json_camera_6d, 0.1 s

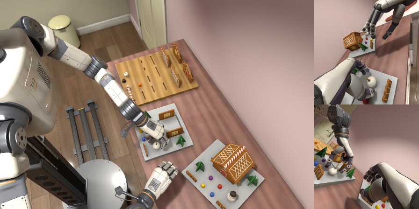R 36 269 988, 43 -3 90, 38 -90 -21, 30, tips 15 24 124, 21 69 126, 4 69 125, -12 70 122, -27 72 109. L -4 178 1116, 10 63 77, -92 -24 31, 48, tips 15 -15 124, 24 -78 126, 6 -78 126, -10 -42 60, -22 -40 55. Base. Camera 1070, -7 -58 -81
{"right": {"position": [0.036, 0.269, 0.988], "rotation": [-0.820, -0.434, 0.372, 0.379, -0.900, -0.214], "gripper": 0.030, "thumb": [0.015, 0.024, 0.124], "index": [0.021, 0.069, 0.126], "middle": [0.004, 0.069, 0.125], "ring": [-0.012, 0.070, 0.122], "little": [-0.027, 0.072, 0.109]}, "left": {"position": [-0.004, 0.178, 1.116], "rotation": [-0.375, 0.743, -0.554, -0.922, -0.235, 0.308], "gripper": 0.048, "thumb": [0.015, -0.015, 0.124], "index": [0.024, -0.078, 0.126], "middle": [0.006, -0.078, 0.126], "ring": [-0.010, -0.042, 0.060], "little": [-0.022, -0.040, 0.055]}, "base": [0.000, 0.000, 0.000]}

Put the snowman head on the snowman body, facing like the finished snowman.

{"right": {"position": [0.036, 0.269, 0.988], "rotation": [-0.820, -0.434, 0.373, 0.380, -0.900, -0.213], "gripper": 0.030, "thumb": [0.015, 0.024, 0.125], "index": [0.021, 0.069, 0.126], "middle": [0.004, 0.069, 0.125], "ring": [-0.012, 0.070, 0.122], "little": [-0.027, 0.072, 0.109]}, "left": {"position": [-0.011, 0.145, 1.096], "rotation": [-0.367, 0.745, -0.557, -0.925, -0.228, 0.304], "gripper": 0.047, "thumb": [0.015, -0.016, 0.124], "index": [0.024, -0.078, 0.125], "middle": [0.006, -0.077, 0.125], "ring": [-0.010, -0.042, 0.063], "little": [-0.022, -0.040, 0.058]}, "base": [0.000, 0.000, 0.000]}
